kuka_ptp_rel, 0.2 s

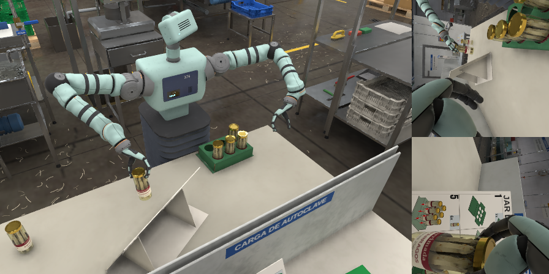R joints 2 112 -21 132 26 -16 38, 415 -350 218, 52 -24 -82, 55 83 11, 48, tips 13 10 105, 17 71 106, 3 69 105. L joints 48 97 -58 103 164 -51 -108, 462 341 232, 55 -17 -82, 16 98 -9, 65, tips 13 -1 105, 18 -78 105, 3 -78 105. Torso joints 291. Base. Camera 1311 -552 1088, -69 39 -61, 49 87 0

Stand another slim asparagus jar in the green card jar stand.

R: PTP_REL {A1 0.02, A2 -7.78, A3 5.41, A4 -0.54, A5 23.09, A6 -5.57, A7 -24.57}
R: GRIP(32.8)
R: SET_thumb({thumb_x -1.4, thumb_y -0.1, thumb_z 0.0})
L: PTP_REL {A1 -0.04, A2 -0.19, A3 -0.05, A4 -0.24, A5 0.01, A6 -0.09, A7 -0.07}
L: GRIP(64.8)
